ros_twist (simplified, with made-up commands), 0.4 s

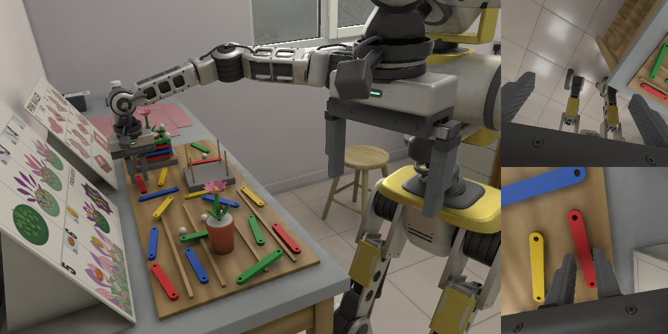R 482 -553 923, 0 0 -100, 97 -24 0, 21. L 447 140 1152, 0 0 -100, 0 -100 0, 110. Base. Camera 770 339 1355, -54 -72 -43, -78 62 -7

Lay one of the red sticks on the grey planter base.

right_twist: {linear: {x: -0.001, y: -0.001, z: -0.027}, angular: {x: 0.00, y: 0.00, z: 0.00}}
right_gripper: {position: 0.021}
left_twist: {linear: {x: 0.000, y: 0.000, z: 0.000}, angular: {x: 0.00, y: 0.00, z: 0.00}}
left_gripper: {position: 0.110}
cmd_vel: {linear: {x: 0.000, y: 0.000}, angular: {z: 0.000}}
